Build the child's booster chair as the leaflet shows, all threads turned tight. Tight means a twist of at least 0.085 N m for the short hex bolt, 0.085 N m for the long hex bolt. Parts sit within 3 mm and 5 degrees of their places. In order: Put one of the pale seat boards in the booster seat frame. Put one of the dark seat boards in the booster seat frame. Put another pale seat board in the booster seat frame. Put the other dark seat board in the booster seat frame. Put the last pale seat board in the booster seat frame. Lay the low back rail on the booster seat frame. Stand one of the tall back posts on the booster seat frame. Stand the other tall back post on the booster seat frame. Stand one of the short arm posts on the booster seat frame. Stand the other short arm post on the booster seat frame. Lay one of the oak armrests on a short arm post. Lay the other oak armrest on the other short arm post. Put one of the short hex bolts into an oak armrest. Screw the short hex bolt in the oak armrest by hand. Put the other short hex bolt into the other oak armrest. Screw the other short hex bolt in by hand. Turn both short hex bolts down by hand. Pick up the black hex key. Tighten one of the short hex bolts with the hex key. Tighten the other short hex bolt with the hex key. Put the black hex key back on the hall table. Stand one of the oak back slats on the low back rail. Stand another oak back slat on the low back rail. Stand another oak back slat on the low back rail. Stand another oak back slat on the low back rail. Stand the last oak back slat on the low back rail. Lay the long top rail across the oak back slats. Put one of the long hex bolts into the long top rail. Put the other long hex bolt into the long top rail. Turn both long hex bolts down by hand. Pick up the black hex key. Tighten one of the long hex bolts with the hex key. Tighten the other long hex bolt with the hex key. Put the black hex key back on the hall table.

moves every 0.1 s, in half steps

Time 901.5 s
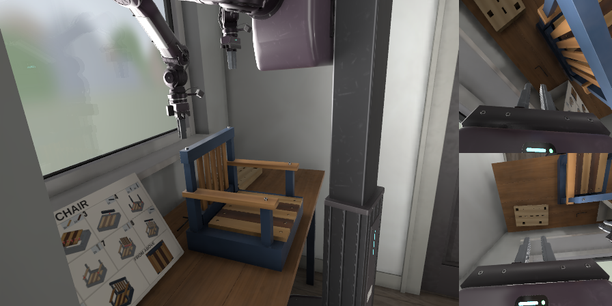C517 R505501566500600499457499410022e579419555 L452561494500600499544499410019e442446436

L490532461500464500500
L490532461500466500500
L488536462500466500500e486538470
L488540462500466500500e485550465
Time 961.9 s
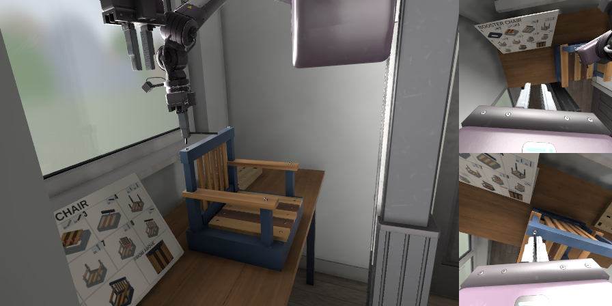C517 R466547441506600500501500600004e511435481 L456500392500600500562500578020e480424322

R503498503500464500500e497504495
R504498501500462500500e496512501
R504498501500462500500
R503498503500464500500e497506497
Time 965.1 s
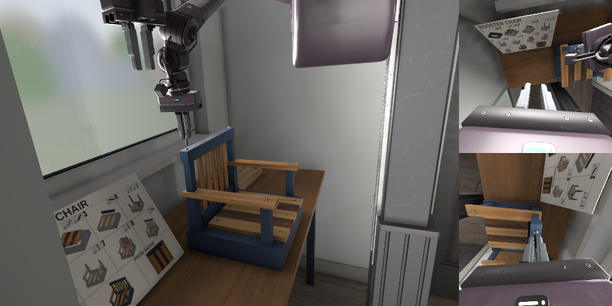C517 R465548441503599510403500525004e510438478 L456500392500600500562500578020e480424322

R504504499506502499500e493518487
R502504500506502500500e492518485
R502506500504502501500e493518487
R502506500504502499500e494520491
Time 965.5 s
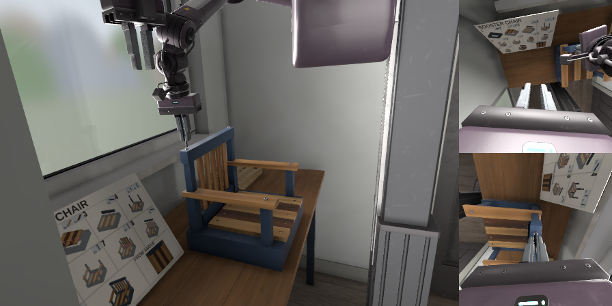C517 R465549441503599514403500526005e508441476 L456500392500600500562500578020e480424322

R502506500e495520495
R504506501e496518501
R504506501e497518503
hold
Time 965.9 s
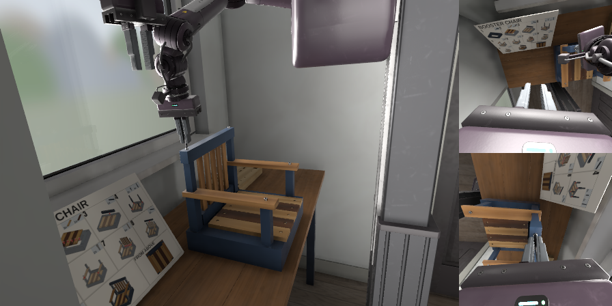C517 R465551441504599515404500527005e507445476 L456500392500600500562500578020e480424322

hold
hold
R504500501500500500510
hold
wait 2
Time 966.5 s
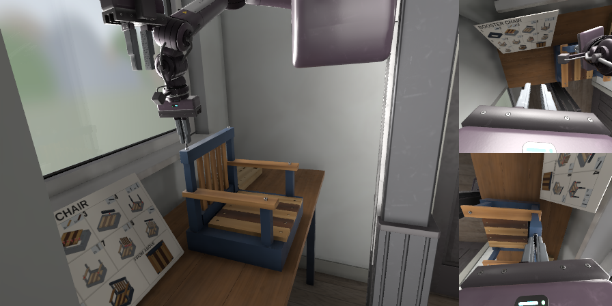C517 R465551441504599515404500527005e507445476 L456500392500600500562500578020e480424322

hold
hold
R503500503498502500500
R505498505496508501500
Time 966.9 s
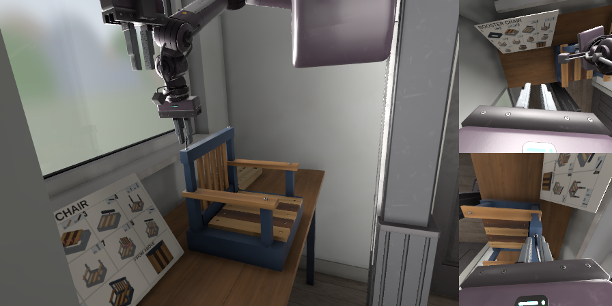C517 R465552441504599515404500527015e507445477 L456500392500600500562500578020e480424322

R506498507495516503500
R504498509493522504500
R505498511491526504500
R507500513491526504500
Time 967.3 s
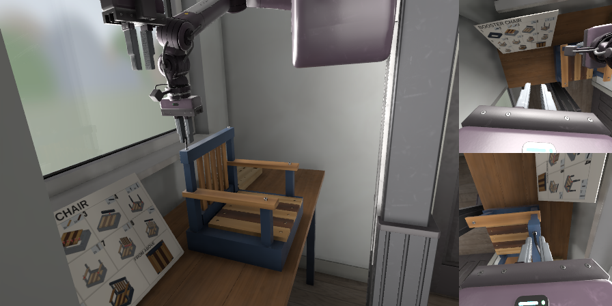C517 R465551443503600508410499544015e509446483 L456500392500600500562500578020e480424322

R507500513491526504500
R505498511491526504500
R504498509493522504500
R506498507495516503500
